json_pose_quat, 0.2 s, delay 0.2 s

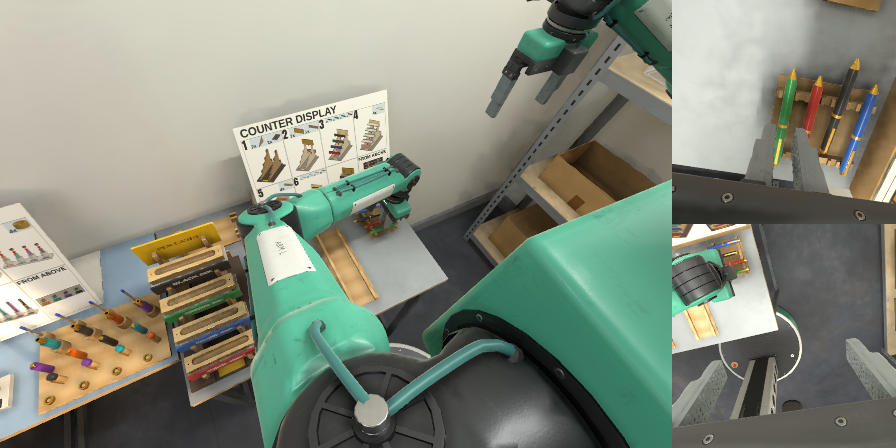R 437 -246 1254, 0 0 -100, 0 -100 0, 110. L 515 -95 838, 0 0 -100, 100 6 0, 16. Base. Camera 120 272 1580, 49 -25 -83, -39 -92 5
{"right": {"position": [0.437, -0.246, 1.254], "rotation": [0.001, -1.000, 0.000, 0.001], "gripper": 0.110}, "left": {"position": [0.515, -0.095, 0.838], "rotation": [0.000, 0.686, 0.728, 0.000], "gripper": 0.016}, "base": [0.000, 0.000, 0.000]}

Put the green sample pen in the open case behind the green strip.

{"left": {"position": [0.515, -0.094, 0.813]}}
